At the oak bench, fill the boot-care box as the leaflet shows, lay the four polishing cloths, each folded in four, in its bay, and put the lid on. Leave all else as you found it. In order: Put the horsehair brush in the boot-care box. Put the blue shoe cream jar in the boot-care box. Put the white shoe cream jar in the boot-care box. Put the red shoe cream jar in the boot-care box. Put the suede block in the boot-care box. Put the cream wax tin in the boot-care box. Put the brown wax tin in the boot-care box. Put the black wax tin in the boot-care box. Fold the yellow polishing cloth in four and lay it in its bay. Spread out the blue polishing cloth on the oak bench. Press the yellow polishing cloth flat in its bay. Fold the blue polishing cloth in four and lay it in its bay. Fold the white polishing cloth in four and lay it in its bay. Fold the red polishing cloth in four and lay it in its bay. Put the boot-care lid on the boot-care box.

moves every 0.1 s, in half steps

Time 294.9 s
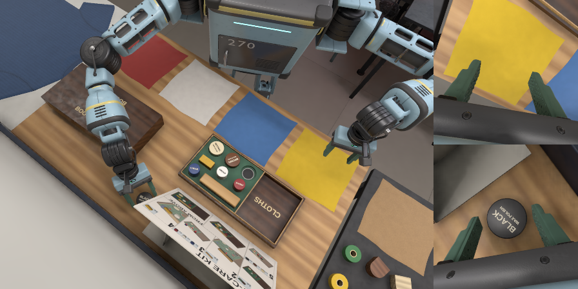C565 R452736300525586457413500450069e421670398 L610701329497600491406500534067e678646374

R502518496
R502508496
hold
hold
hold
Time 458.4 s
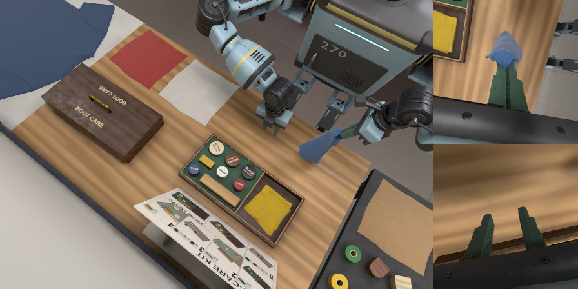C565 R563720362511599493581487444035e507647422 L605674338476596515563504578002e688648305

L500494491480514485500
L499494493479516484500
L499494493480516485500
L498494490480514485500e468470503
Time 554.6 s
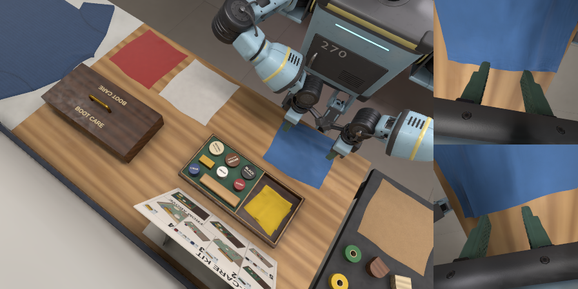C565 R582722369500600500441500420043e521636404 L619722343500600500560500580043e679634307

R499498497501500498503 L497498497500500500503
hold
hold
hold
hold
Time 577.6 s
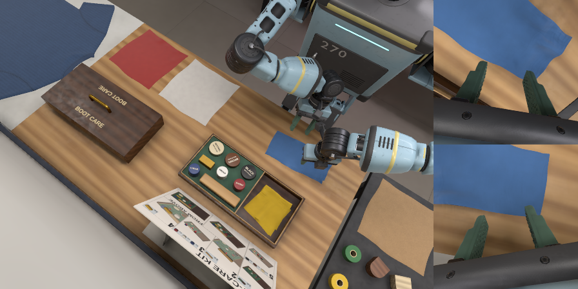C565 R593727366477591466404484522052e532657394 L598725334507599511598495481050e664643308

R522510475490530489500 L467518505510534502503
R526512466490530487500 L466520509510532502500
R526514461490530487500e527524488 L468524514510530502500
R521512468491524490500 L475522513507526503500
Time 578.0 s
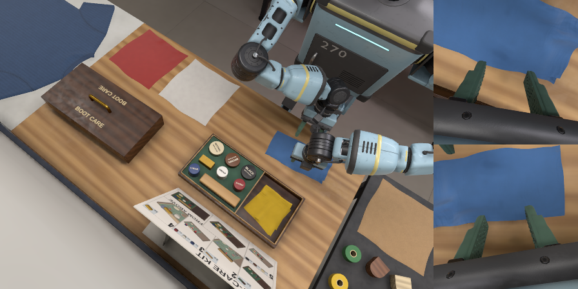C565 R598730358477591465411495545052e537663392 L591730336510598517590498457053e657649310

R515508476494516493500 L483516510505518502500
R508504486497508497500 L491508505504510502500
R502502496498502499500
R500500500
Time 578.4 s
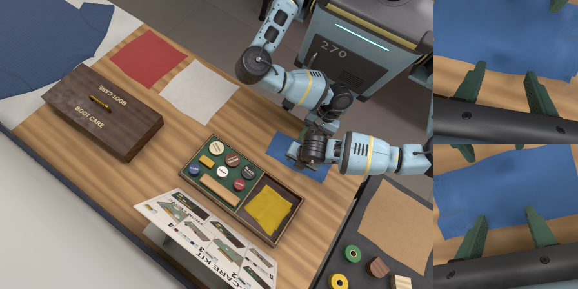C565 R600731355477590464415499552052e539666391 L589732338510598519586501449053e654652311

hold
R500502500500500500503
R500508500 L502506501
R502514501 L504514502500500500503
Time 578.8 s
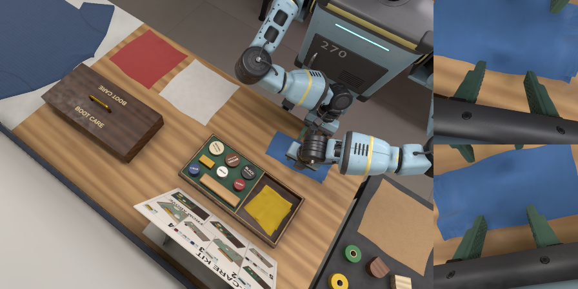C565 R600732355477590464415499552055e539666391 L589732338510598518586501449053e654652311

R502522501500502500500 L504524502500502500500e495506502
R502528501 L504528502500502500503
R502528501 L503528503500502500500
R502524501500500500503 L504528502
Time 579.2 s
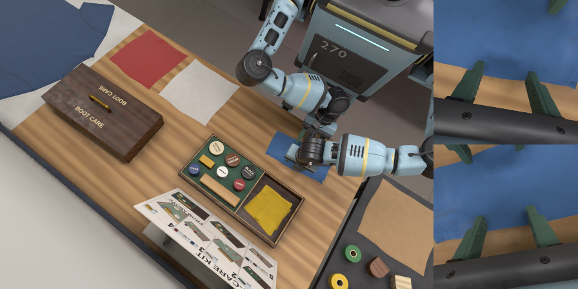C565 R601736355476590464415499553055e540669391 L590737338511598518585501448057e653654312

R500520500 L502524501
R500516500 L502518501
L500508500
hold
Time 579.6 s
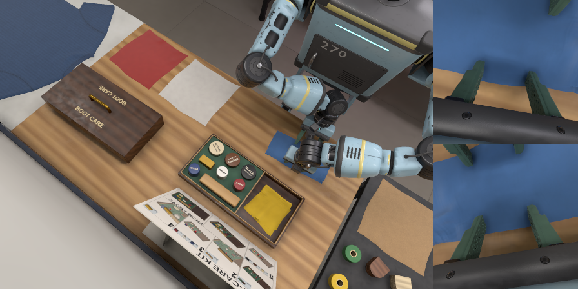C565 R601740355476590464415499553058e541671391 L590742339511598518585501448057e653657312

R500500500500500500497
L500500500
hold
hold
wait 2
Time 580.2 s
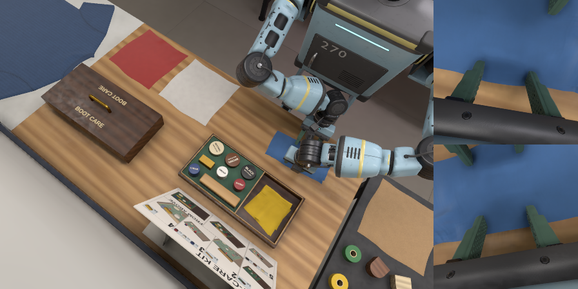C565 R601740355476590464415499553055e541671391 L590742339511598518585501448057e653657312

R500500500500500500503 L500502500
R498504499 L500504500
R499506497 L502506501
R499506497500500500497 L501508503
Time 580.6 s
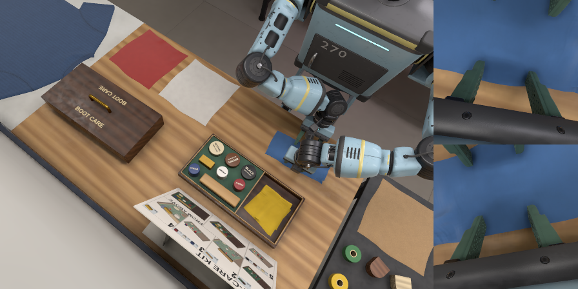C565 R601741355476590464415499553057e541672392 L590742338510598518585501448057e653657312

R499506497 L501510503
R497506497
R497508497 L502508501
hold
R496506498 L501506503
R496506498500502500503
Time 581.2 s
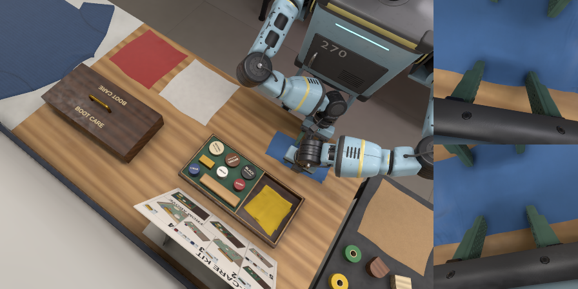C565 R601741355476590464415499553055e541672392 L590742339510598518585501448057e653657312

hold
hold
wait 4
R498506499500500500494 L502508501501500498494
hold
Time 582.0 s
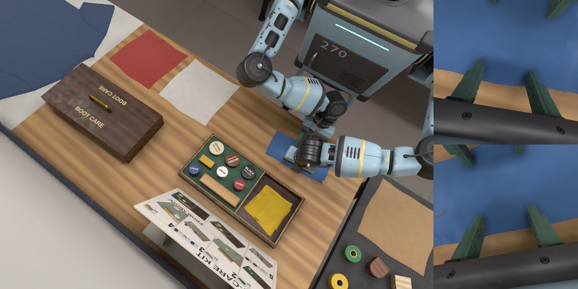C565 R601741355476590464415499553055e541672392 L590742339511598518585500448052e653657312

L502506501
R498508499
R498508499503500499495 L502506501500500500496
R498506499 L502508501
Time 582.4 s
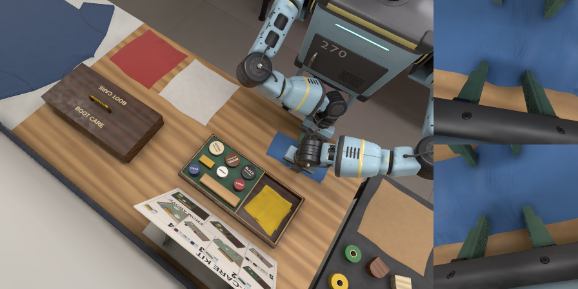C565 R601741355476590464415499553047e541672392 L590742339510598518585500448048e653657312

R498506499500500500500
hold
R497506501500500500495 L502506501501500498494
hold
